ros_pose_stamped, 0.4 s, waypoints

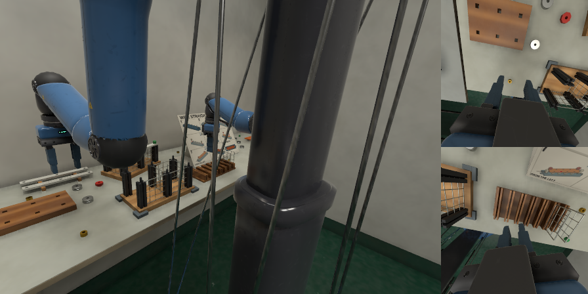R 462 -218 144, 0 1 -100, 63 -77 -1, 19. L 390 331 182, 0 0 -100, 26 -97 0, 45. Base. Camera -306 280 439, 77 -56 -30, -57 -82 7
right_pose: {position: {x: 0.4620, y: -0.2179, z: 0.1444}, orientation: {x: -0.942, y: -0.336, z: 0.000, w: 0.003}}
right_gripper: {position: 0.0191}
left_pose: {position: {x: 0.3899, y: 0.3311, z: 0.1819}, orientation: {x: -0.992, y: -0.130, z: 0.002, w: 0.002}}
left_gripper: {position: 0.0445}
base: {forward: 0.0000, left: 0.0000, turn_left: 0.000}

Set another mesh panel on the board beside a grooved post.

right_pose: {position: {x: 0.5083, y: -0.3322, z: 0.1190}, orientation: {x: -0.991, y: -0.130, z: -0.001, w: 0.000}}
left_pose: {position: {x: 0.3901, y: 0.3311, z: 0.1818}, orientation: {x: -0.992, y: -0.130, z: 0.002, w: 0.002}}
base: {forward: 0.0000, left: -0.0002, turn_left: 0.000}
